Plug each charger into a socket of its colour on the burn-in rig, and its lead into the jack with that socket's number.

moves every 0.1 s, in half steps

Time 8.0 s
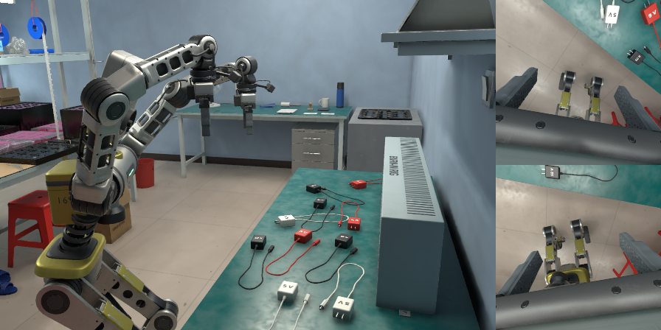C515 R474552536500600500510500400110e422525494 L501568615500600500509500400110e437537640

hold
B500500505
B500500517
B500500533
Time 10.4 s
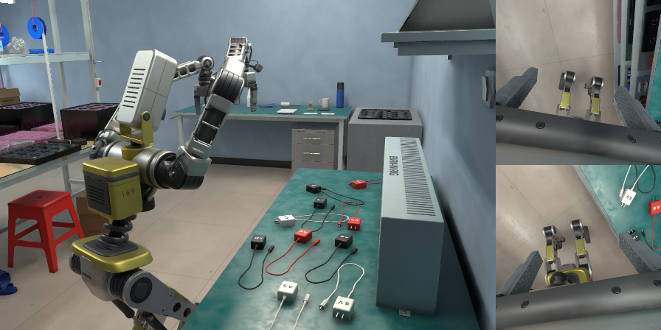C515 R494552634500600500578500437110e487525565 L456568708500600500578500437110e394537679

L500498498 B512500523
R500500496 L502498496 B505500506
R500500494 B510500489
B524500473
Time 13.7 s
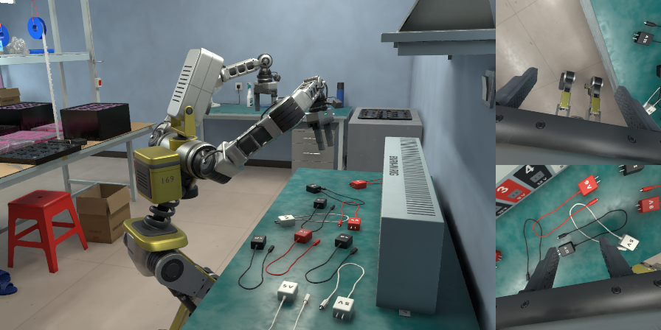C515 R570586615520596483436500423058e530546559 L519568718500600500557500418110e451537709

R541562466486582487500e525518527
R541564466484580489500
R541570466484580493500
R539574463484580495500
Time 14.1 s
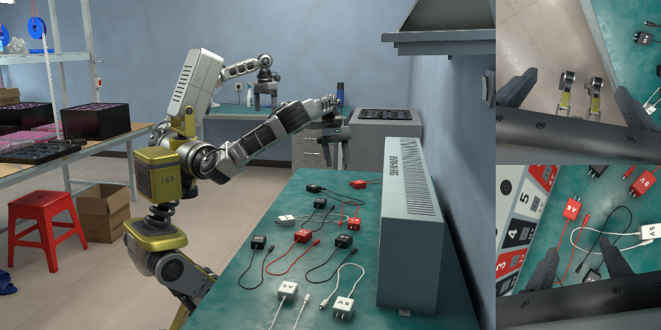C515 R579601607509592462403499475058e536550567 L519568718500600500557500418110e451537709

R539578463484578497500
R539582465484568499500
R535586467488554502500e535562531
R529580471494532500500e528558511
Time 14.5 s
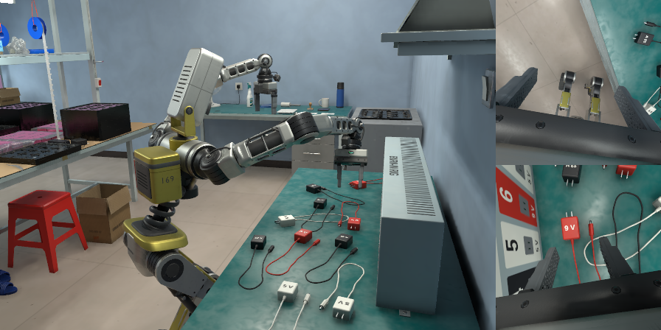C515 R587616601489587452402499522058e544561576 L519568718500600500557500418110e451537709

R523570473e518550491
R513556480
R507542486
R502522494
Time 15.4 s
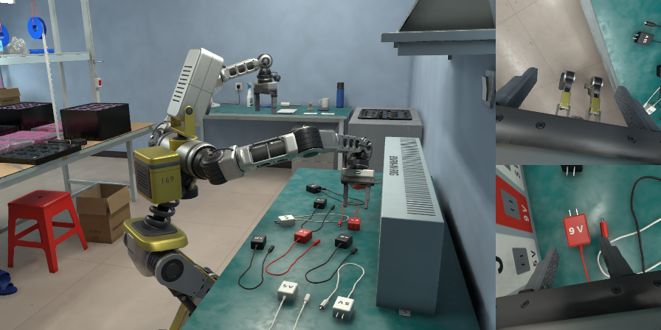C515 R591633595485587453405500530058e547569574 L519568718500600500557500418110e451537709

R495532482e503524476
R493542476
R493542474500502500500
R495536478
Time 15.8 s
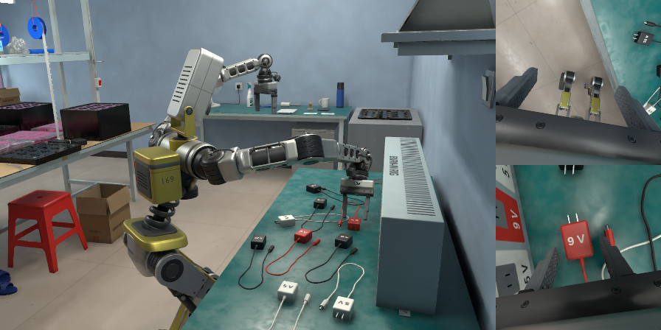C515 R590642589485587453405500531058e547574568 L519568718500600500557500418110e451537709

R495528484
R496518490e502518488
R498510494500500500460e500516488
R500504498500500500460
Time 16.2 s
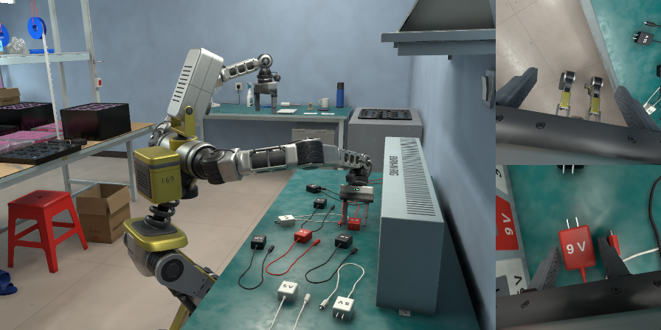C515 R589645587485587453405500531040e547577565 L519568718500600500557500418110e451537709

R500500500500500500460
R500500500500500500490
R500500500500500500490
R500500500500500500490
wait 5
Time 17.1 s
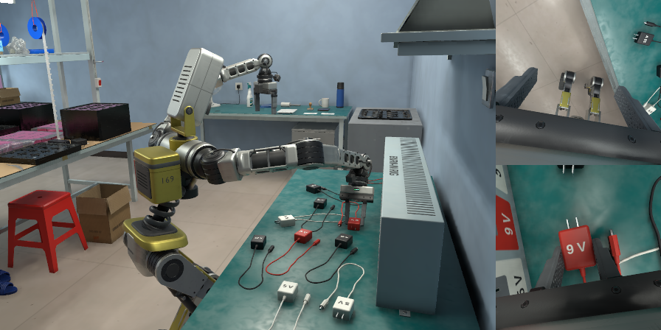C515 R589645587485587453405500531039e547578565 L519568718500600500557500418110e451537709

R504478506500490500500
R506454512500476500500
R506442510500454500500
R504442500500432500500
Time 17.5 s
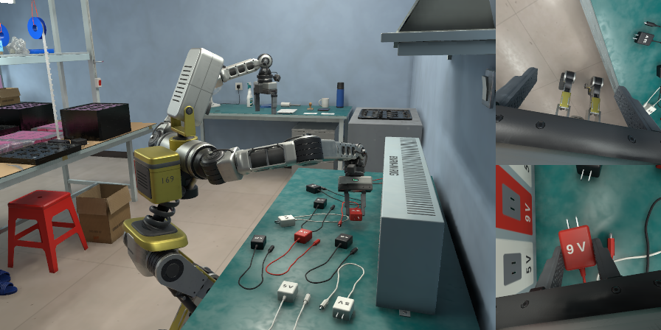C515 R590636589497587450400500505039e546574564 L519568718500600500557500418110e451537709

R500448488500420500500
R497458482500416500500e467486427
R493470476500416502500e461506416
R491478470498416502500e455536406
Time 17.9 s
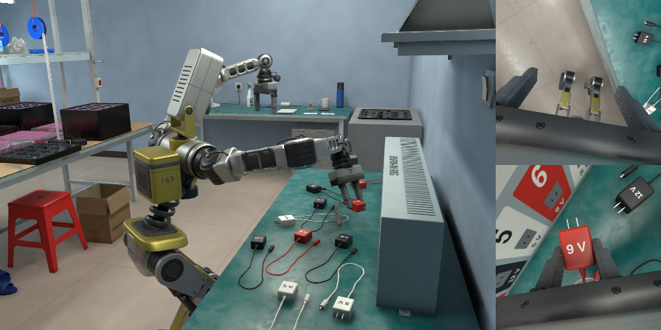C515 R589627584527587459417500445039e539572548 L519568718500600500557500418110e451537709

R491490464500416500500
R492502460500418500500
R500518460500426500500
R511528464498438500500
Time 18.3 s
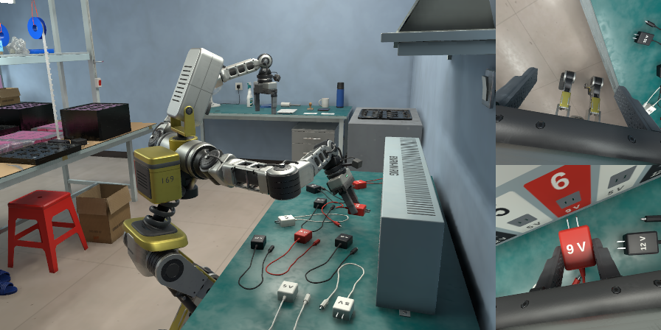C515 R588629576546587481461501408039e526587528 L519568718500600500557500418110e451537709

R521532473498462500500
R525530483
R516518491
hold
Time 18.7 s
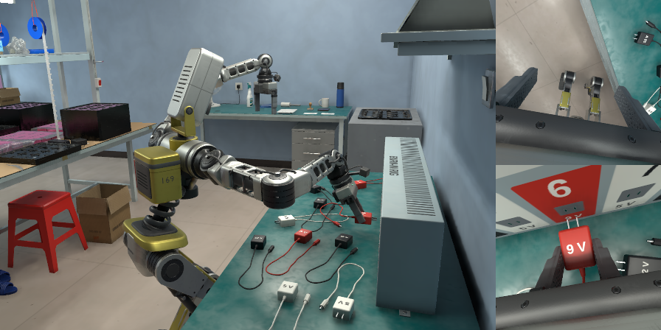C515 R592634573548586485471500404039e521592524 L519568718500600500557500418110e451537709

hold
hold
R500498500
R502496500
R508496498
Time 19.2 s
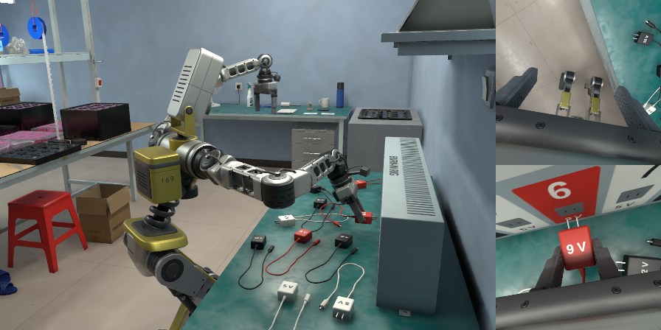C515 R593633573548586485471500404039e521591524 L519568718500600500557500418110e451537709

R514498495
R516500495
R516500495
R510500496
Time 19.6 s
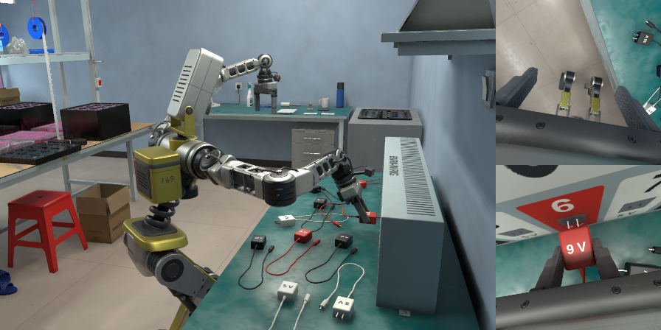C515 R596633572548586485471500404039e522590525 L519568718500600500557500418110e451537709

R506500498
hold
hold
R510500496
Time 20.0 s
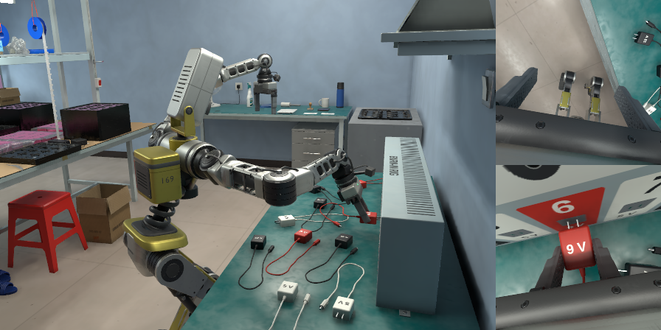C515 R596633572548587485471500404039e523590525 L519568718500600500557500418110e451537709

R518500495
R524500493
R524500493
R532500491
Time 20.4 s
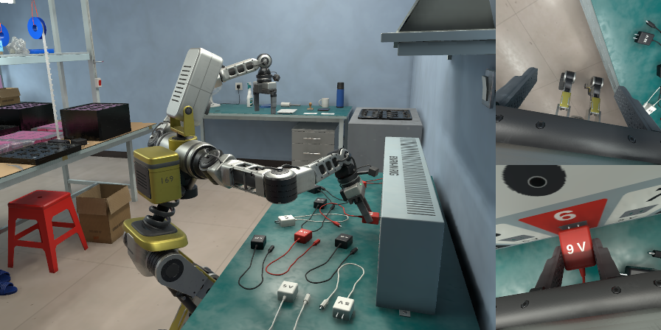C515 R598633571546588486471500404039e524589526 L518568718500600500557500418110e451537709

R536502489
R530502491
R528502491
R514502497
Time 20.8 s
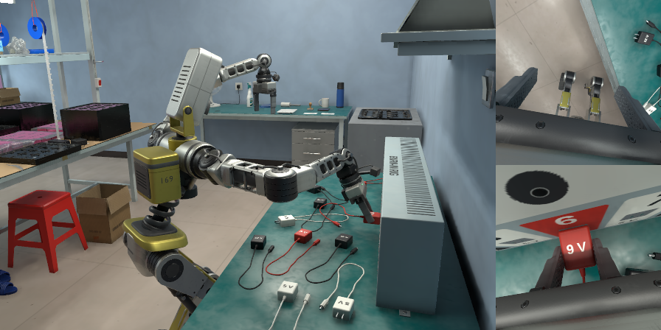C515 R599633571546588485471499404039e524589527 L518568718500600500557500418110e451537709

R500502500
R498502502
R498500502
hold
hold
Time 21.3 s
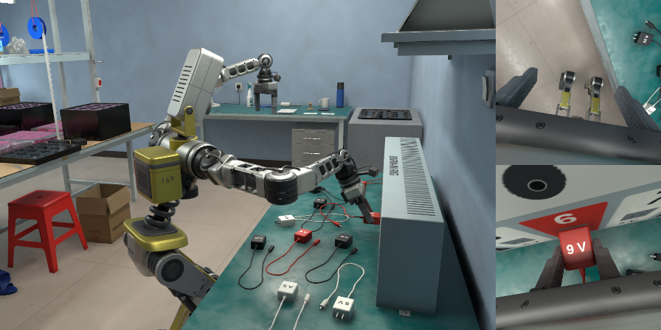C515 R599633571548586485471500404039e524590526 L519568718500600500557500418110e451537709

R498500502500500500515
hold
hold
hold
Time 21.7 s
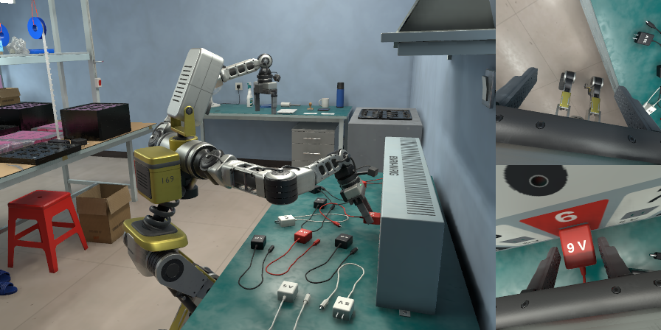C515 R598633571548586485471500404054e524589526 L519568718500600500557500418110e451537709

R494490502
R484470509
R473452529502492500500
R468444553500478502500
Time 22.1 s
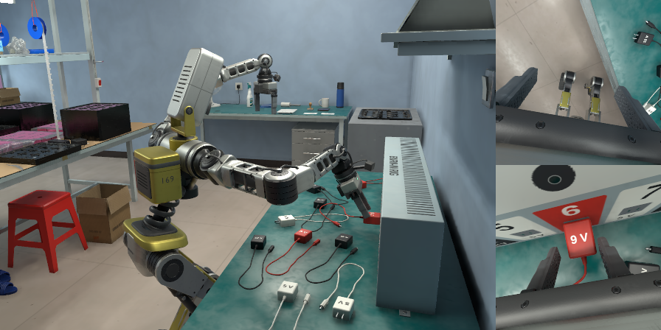C515 R596629573548586486471500404054e523589526 L519568718500600500557500418110e451537709

R469446577500458502504
R472454595500440500500
R476466603500428500500
R478478605500420500500
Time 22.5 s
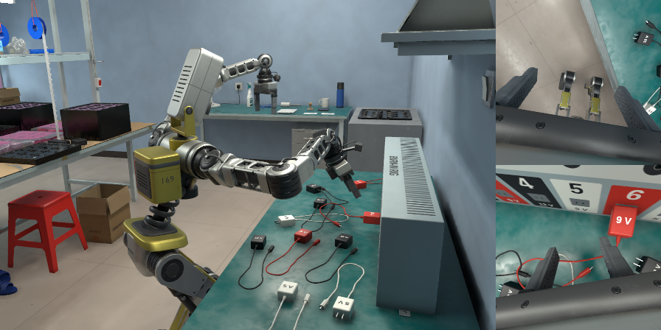C515 R589617593550587507514500401058e526585529 L519568718500600500557500418110e451537709

R480486601502416500500
R482490597502416500500
R482494595500416500500
R482498593500416500500
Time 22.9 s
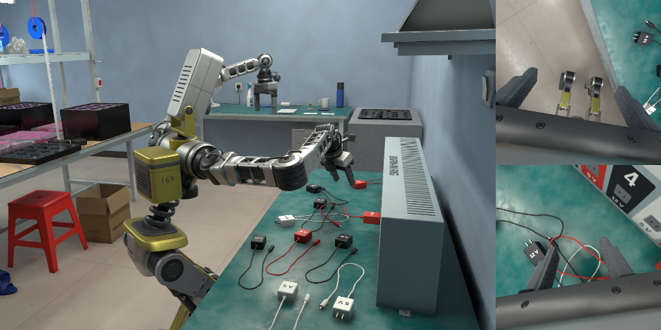C515 R585615615536587535570500429058e531581534 L519568718500600500557500418110e451537709

R483502589502416500500
R483504587502416500500e536472557
R481506589500416500500
R481508591500418498500
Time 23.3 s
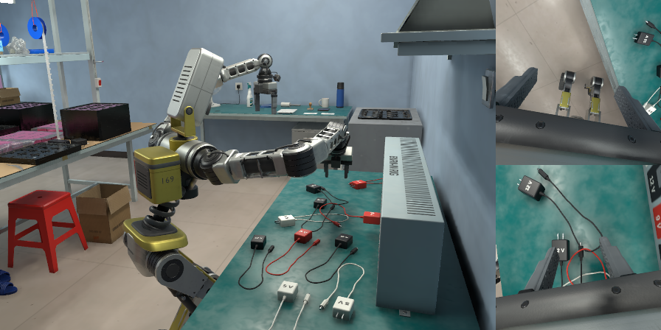C515 R581616632511587548597501476058e539576547 L519568718500600500557500418110e451537709

R478514593502418498500
R478518595502418500500
R480524597500426500500
R480530597500438498500e523510629
